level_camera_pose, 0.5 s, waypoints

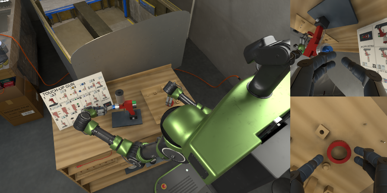R 183 1134 838, 0 100 1, -40 1 -92, 65, tips 0 -41 145, 12 40 146, -12 40 147. L -282 992 669, 54 54 65, -84 25 49, 11, tips 0 15 146, 12 -13 146, -12 -13 147. Base. Camera 2066, -1 79 61, 100 1 0
R546784459500600501460501408065t500500500i500500500m500500500 L429748417554554565416525549011t500500500i500500500m500500500 B500500500

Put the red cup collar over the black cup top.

R545789459500600501460501409065m500501500 Li500499500
